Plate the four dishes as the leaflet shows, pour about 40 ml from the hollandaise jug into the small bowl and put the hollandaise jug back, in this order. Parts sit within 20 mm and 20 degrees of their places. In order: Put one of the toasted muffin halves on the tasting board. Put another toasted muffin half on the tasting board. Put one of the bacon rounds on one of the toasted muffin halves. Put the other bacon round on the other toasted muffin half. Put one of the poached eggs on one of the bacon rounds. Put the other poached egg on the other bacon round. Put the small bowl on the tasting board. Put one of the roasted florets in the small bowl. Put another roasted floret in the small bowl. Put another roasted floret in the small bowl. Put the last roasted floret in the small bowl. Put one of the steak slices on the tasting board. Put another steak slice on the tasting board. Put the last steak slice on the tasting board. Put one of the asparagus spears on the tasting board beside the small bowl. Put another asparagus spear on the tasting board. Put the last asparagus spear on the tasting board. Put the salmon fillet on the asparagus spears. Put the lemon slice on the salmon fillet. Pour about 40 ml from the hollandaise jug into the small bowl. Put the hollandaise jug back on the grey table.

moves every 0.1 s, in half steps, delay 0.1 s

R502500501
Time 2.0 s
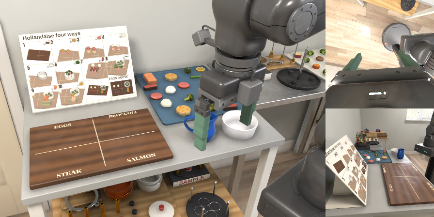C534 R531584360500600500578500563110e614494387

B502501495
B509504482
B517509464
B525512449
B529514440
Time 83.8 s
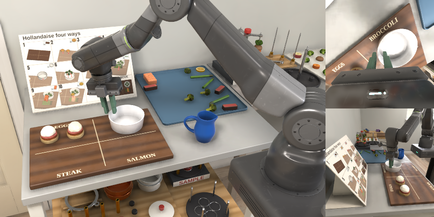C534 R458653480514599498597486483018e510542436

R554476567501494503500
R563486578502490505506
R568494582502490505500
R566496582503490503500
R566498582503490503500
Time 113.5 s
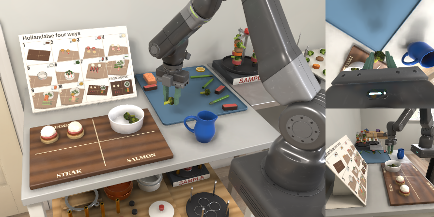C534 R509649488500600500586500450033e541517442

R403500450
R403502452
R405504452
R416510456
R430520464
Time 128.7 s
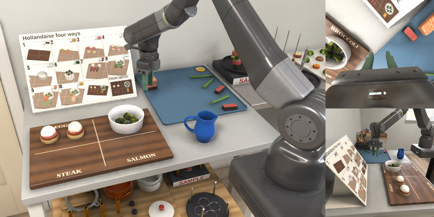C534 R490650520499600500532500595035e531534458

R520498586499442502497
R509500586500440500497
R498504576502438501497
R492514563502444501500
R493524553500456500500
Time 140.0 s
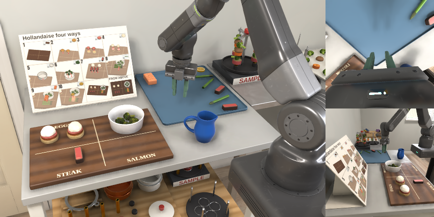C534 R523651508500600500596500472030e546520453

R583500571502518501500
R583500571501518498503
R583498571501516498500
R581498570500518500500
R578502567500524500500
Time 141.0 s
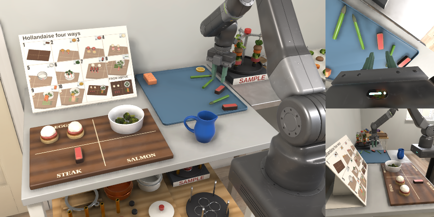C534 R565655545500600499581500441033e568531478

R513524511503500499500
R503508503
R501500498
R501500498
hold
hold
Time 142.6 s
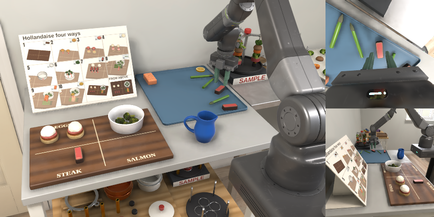C534 R568662548500600500581500441033e569536483

R500530500
R501514498
hold
R499498497500502500497
hold
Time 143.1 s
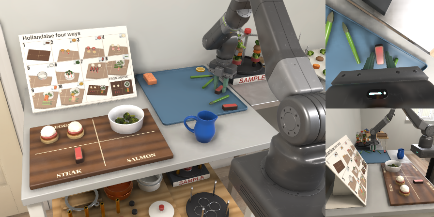C534 R568669548500600500581500441030e568541486

R501500498500500500500
R501500498
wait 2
R501498498500500500497
R501498498500500500496
hold
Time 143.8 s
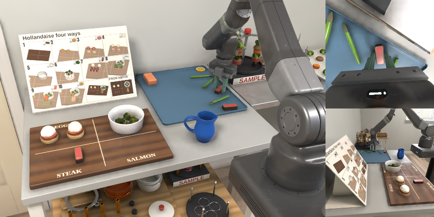C534 R568669548500600500581500441027e568541486

hold
hold
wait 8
R501490498
R501480498
R501472498
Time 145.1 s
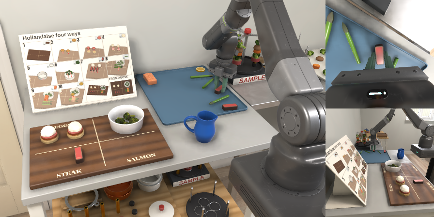C534 R568668548500600500581500441023e568541486

R500468500
R498476499
hold
hold
R501500498
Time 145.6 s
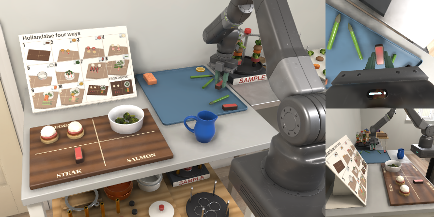C534 R568663548500600500581500441023e569537484

hold
hold
R496478494
R488456487
R467446469
R446450450500498500500
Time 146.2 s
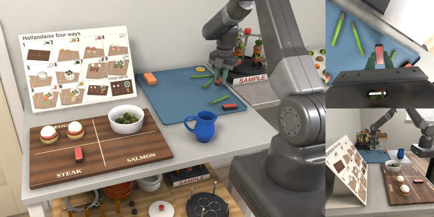C534 R566657546500600500581500441023e569534481

R430462440500488500500
R426478435500478500500
R423490431500476500500
R420494428500480500500
R416498427500482500500
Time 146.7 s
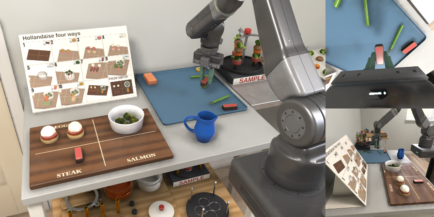C534 R546650529500600500589500454023e560524468

R416498427499482502500
R419500426499482502500
R420498428500484500500
R418498427500484500500
R418498427497484501500
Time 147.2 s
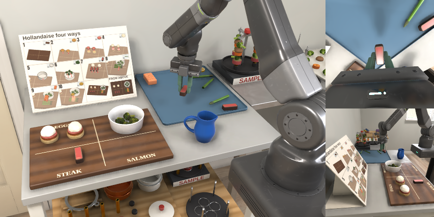C534 R523650510501600501595500469023e548521456

R420498428497484501500
R420498428500482500500
R419500426500482500500
R419500426499484502500
R420498428499484502500
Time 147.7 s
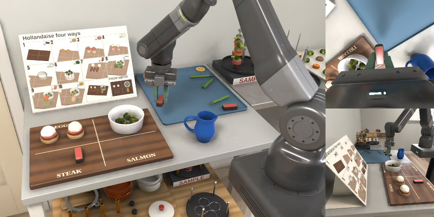C534 R500650490501600500599499485023e537520444

R420498428499484502500
R420498428500484500500
R420498428500484500500
R418498427499482502500
R420498428499482502500
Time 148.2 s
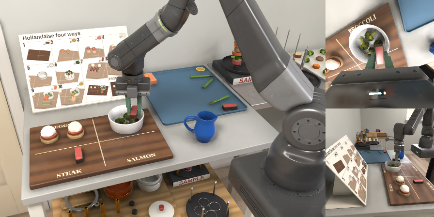C534 R477650470501600500600499500023e526522432

R420498428499484502500
R420498428499484502500
R420498428500484500500
R420498428500482500500
R422500429499478502500
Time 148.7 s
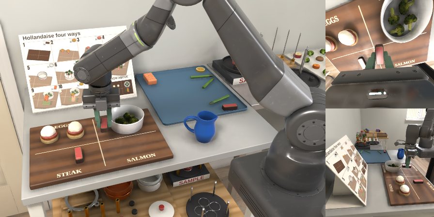C534 R454650450501600501599499516023e516528420

R421502431499474502500
R422510433500480500500
R428522435500486500500
R443538447
R460550464
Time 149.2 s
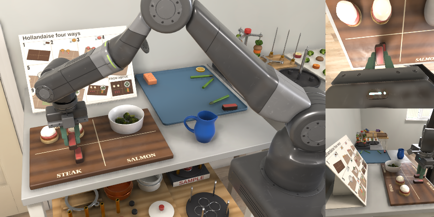C534 R433654432501600501594499533023e505539410

R481546482
R496534494
R503524499
R503518499
R502508501
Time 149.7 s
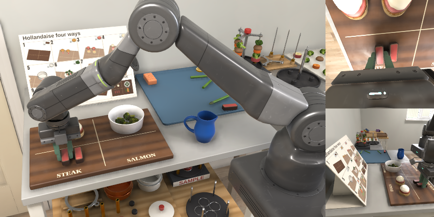C534 R429665428500600500594499533023e499548407

hold
hold
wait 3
R504498501
hold
hold
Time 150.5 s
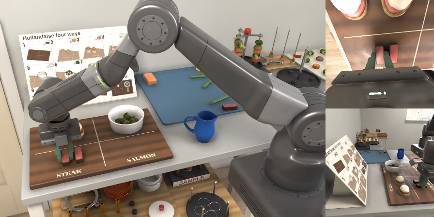C534 R429665429500600500594500533023e499549407

hold
R503498499500500500506
hold
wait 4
R502482501
R504462501
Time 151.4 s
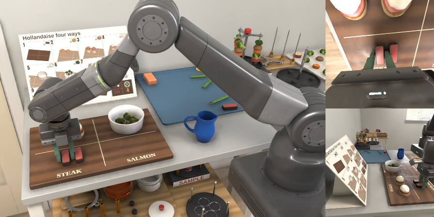C534 R429665429500600500594499533029e499549407

R513440505
R526428511
R547428528
R572442541500500500506
R587462549500502500500
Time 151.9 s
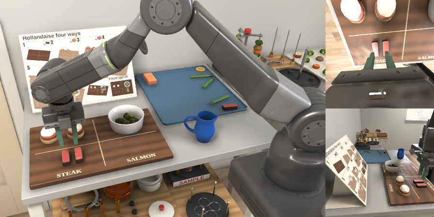C534 R435650432500600500594500533029e507537409

R593478553500504500509
R595490554500504500500
R595496554500504500500
R595500554501504498500
R595498554501504498505
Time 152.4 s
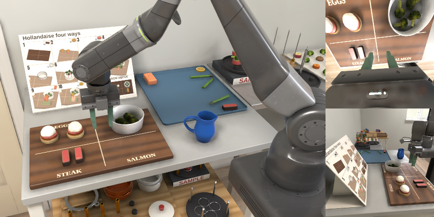C534 R459645446499600500595501530038e521523416

R595498556
R595498556500502500503
R595498554500504500500
R595498554500504500503
R595500554
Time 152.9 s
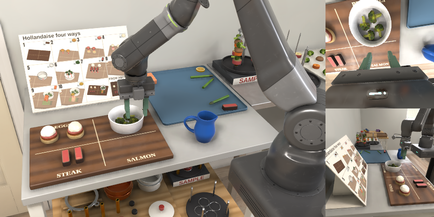C534 R485645462500600500596500527046e533515425

R595498554501502498503
R595498554501504498500
R595498554
R595500554500502500500
R595498554500504500505
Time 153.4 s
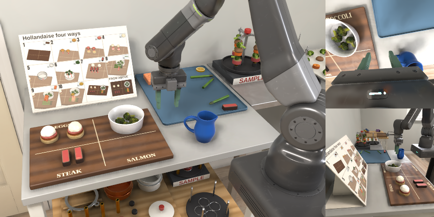C534 R511645477500600500597500525052e544511434

R595498554
R595498554501502498503
R593498553501502498500
R593500553501504498503
R595500554503504499500
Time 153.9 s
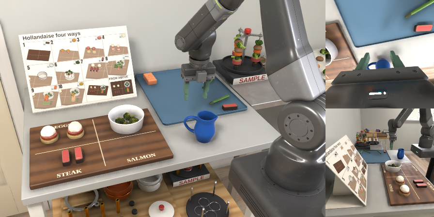C534 R536645492500600499597501523060e556510444

R595500554503504499505
R593506553500504500500
R592516553500504500500
R585534548
R573550539
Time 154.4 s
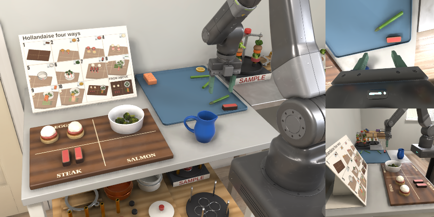C534 R562647507499600500598501519068e568512455

R546556525
R522550510
R508530503
R502512501
hold
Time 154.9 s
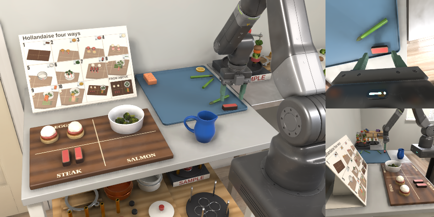C534 R573659513500600500598500519068e571520468

hold
hold
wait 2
R497500497
hold
hold
